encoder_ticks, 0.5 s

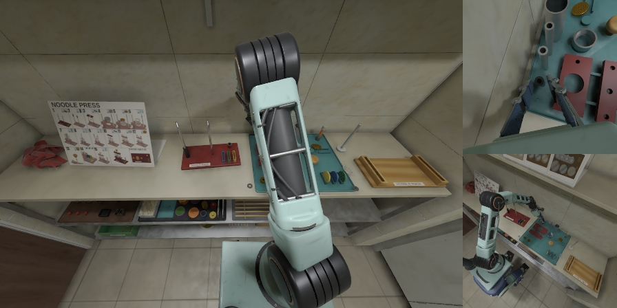R joints -22 40 -18 91 -25 42 87, 631 -32 72, 24 -43 -87, -87 -49 1, 37. Torso joints 283. Base. Camera -2 136 616, 65 1 -76, 2 -100 0
1799,2506,1848,3086,1764,2530,3040,37,283,0,0,2048

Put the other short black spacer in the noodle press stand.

1810,2529,1846,3083,1764,2505,3040,37,283,0,0,2048
